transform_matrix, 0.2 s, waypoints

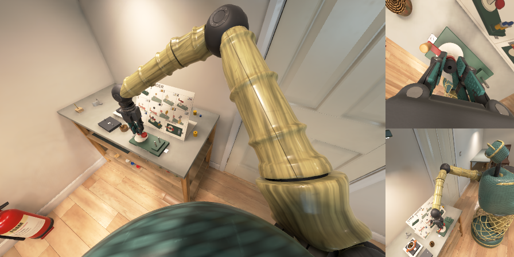R 706 191 101, -1 0 -100, -24 -97 0, 24. Base. Camera 130 -17 635, 69 -14 -71, -20 -98 0
matrix: 0.971 -0.239 -0.005 0.706 -0.239 -0.971 -0.001 0.191 -0.005 0.002 -1.000 0.101; gripper: 0.024
base: 0.000 0.000 0.000

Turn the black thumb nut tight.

matrix: 0.751 -0.661 -0.005 0.706 -0.661 -0.751 -0.018 0.191 0.008 0.017 -1.000 0.102; gripper: 0.015
